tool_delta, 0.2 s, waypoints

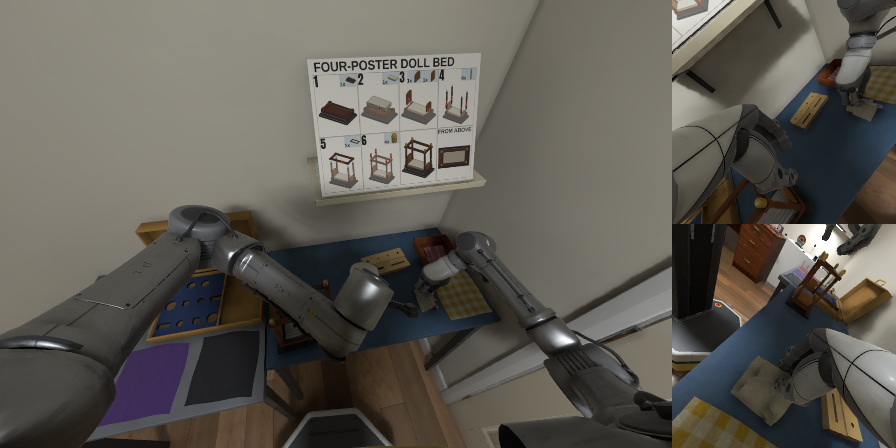R 320 729 393, 1 100 0, -98 1 -18, 0, tips 18 48 132, 26 62 135, 7 59 134, -11 46 60. L 77 552 284, 0 100 0, -13 0 -99, 32, tips 15 -27 134, 25 -74 136, 7 -74 135, -11 -43 71. Base. Head -4 45. Camera 784, 0 71 70, 100 0 0

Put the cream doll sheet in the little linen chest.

R499496480500500507500t501514494i498490497m500493497r500499500 L500500500500500500501t500500500i500500500m500500500r500500500 B500500500
